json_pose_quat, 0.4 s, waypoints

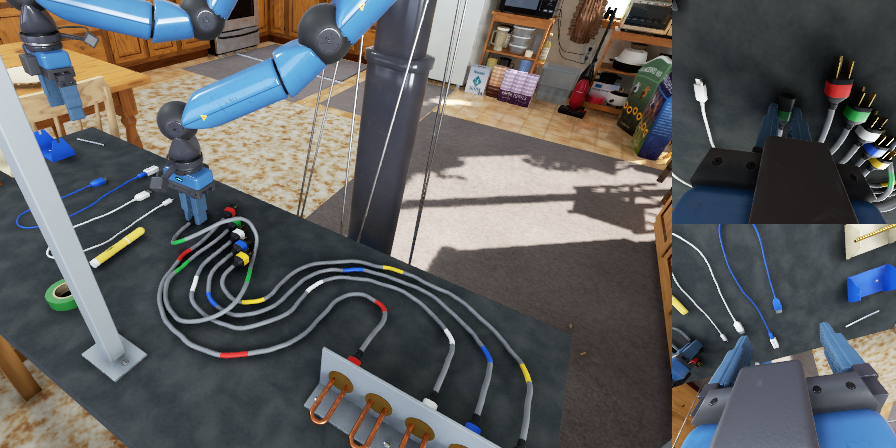R 545 -436 194, 0 0 -100, 0 -100 0, 94. L 458 -124 14, -1 1 -100, -20 98 1, 18. Camera 831 542 553, -64 -47 -60, -63 77 7
{"right": {"position": [0.545, -0.436, 0.194], "rotation": [0.000, -1.000, 0.000, 0.000], "gripper": 0.094}, "left": {"position": [0.458, -0.124, 0.014], "rotation": [0.003, 0.102, -0.995, -0.003], "gripper": 0.018}}

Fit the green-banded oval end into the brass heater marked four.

{"right": {"position": [0.544, -0.436, 0.195]}, "left": {"position": [0.459, -0.123, 0.030], "gripper": 0.000}}
